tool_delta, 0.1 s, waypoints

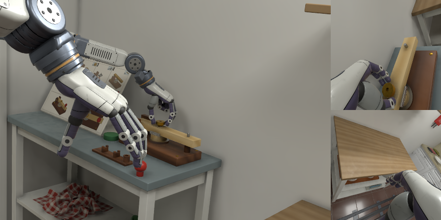R -82 248 680, 0 100 0, 100 0 1, 96, tips 15 -12 123, 21 106 124, 4 106 125, -13 107 122, -28 104 102. L 19 425 1538, 0 100 0, -100 0 -5, 33, tips 16 -22 124, 24 -71 125, 6 -70 125, -10 -42 56, -22 -42 51. Base. Camera 1409, 2 24 97, 100 -8 0

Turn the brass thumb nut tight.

R500500500 L500499500500501480501t500500500i500500500m500499500r500501504l500501503 B500500500
